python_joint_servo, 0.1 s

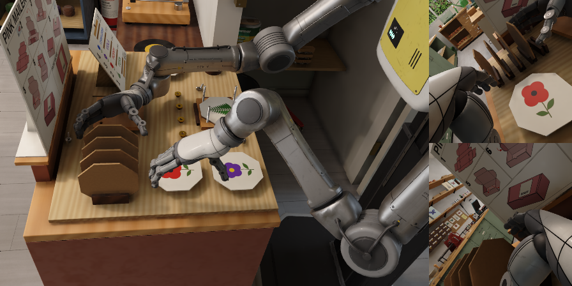R joints 35 9 -12 61 98 -44 4, 739 16 103, -10 99 -10, 100 10 0, 104, tips 7 -24 126, 25 128 125, 7 127 126, -11 128 122. L joints 15 14 -35 118 -7 -95 46, 549 136 92, 0 0 -100, -99 -11 0, 104, tips 7 26 126, 25 -127 126, 7 -128 125, -11 -129 122. Torso joints 822. Base. Camera 581 695 735, -10 -72 -69, -99 2 11
right.servo_j([0.602, 0.160, -0.204, 1.062, 1.714, -0.759, 0.063])
right.gripper.move(0.104)
right.move_thumb(0.007, -0.024, 0.126)
right.move_index(0.025, 0.128, 0.125)
right.move_middle(0.007, 0.127, 0.126)
right.move_ring(-0.011, 0.128, 0.122)
left.servo_j([0.255, 0.250, -0.617, 2.063, -0.123, -1.663, 0.804])
left.gripper.move(0.104)
left.move_thumb(0.007, 0.026, 0.126)
left.move_index(0.025, -0.127, 0.126)
left.move_middle(0.007, -0.128, 0.125)
left.move_ring(-0.011, -0.129, 0.122)
torso.move(0.822)
base.move(0.000, 0.000, 0.000)

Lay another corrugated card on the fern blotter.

right.servo_j([0.604, 0.152, -0.205, 1.054, 1.713, -0.753, 0.056])
right.move_thumb(0.007, -0.026, 0.125)
right.move_middle(0.007, 0.127, 0.125)
right.move_ring(-0.011, 0.129, 0.122)
left.servo_j([0.254, 0.250, -0.617, 2.063, -0.122, -1.662, 0.804])
left.move_thumb(0.007, 0.025, 0.127)
left.move_middle(0.007, -0.129, 0.125)
